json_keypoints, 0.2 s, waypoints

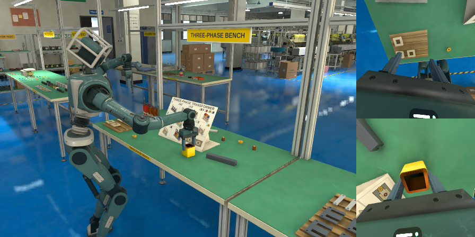R 542 -377 852, 0 1 -100, -97 -24 0, 59. L 318 289 1124, 0 0 -100, 0 -100 0, 71. Base. Camera -32 -1750 1506, 33 89 -30, 94 -35 0
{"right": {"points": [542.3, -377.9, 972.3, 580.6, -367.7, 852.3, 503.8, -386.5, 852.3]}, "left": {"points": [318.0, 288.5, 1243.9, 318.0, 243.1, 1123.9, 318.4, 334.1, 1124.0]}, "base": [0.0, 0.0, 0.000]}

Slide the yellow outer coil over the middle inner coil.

{"right": {"points": [541.6, -379.8, 982.3, 577.1, -370.8, 862.3, 506.0, -387.2, 862.3]}, "base": [0.0, 0.1, 0.000]}
